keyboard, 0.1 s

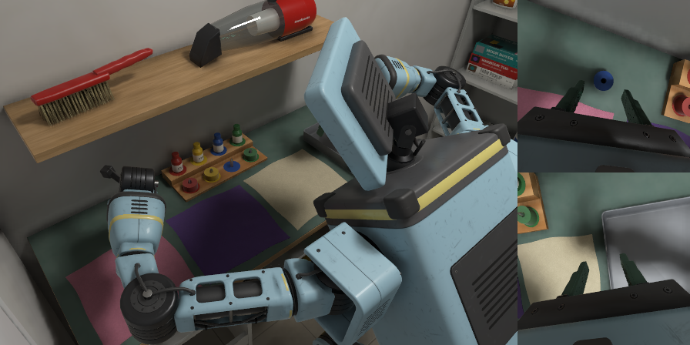R 209 767 1061, -22 95 22, 72 0 69, 57. L -352 818 753, -36 86 36, 71 0 70, 68. Base. Camera 881, 0 67 74, 100 1 0

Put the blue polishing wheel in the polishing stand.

L> a1 f4 w2
